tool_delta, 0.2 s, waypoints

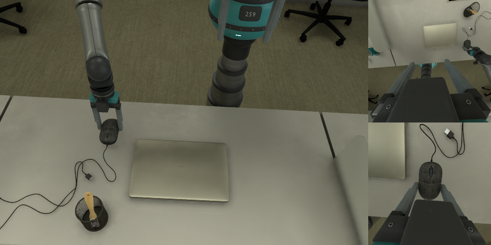R -214 806 565, 1 99 -17, -100 1 4, 59. L 134 360 483, 0 100 0, -100 0 3, 80. Camera 880, 3 81 59, 100 -4 0

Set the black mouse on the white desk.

R475547496499500499496 L500500500500500500500
